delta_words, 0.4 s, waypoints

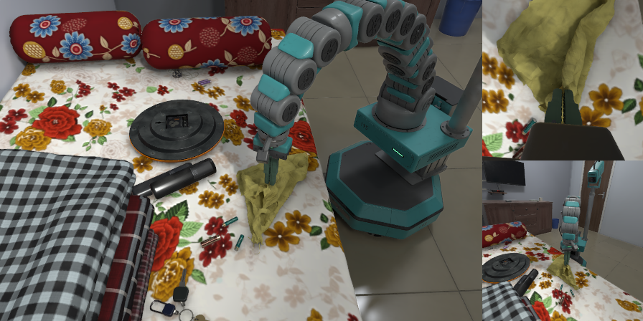R 68 692 634, 0 100 0, 91 0 -41, 2. Camera 771, -1 70 71, 100 1 0

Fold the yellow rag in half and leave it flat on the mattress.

R right 43 up 20 near 21 ccw 5 open 3
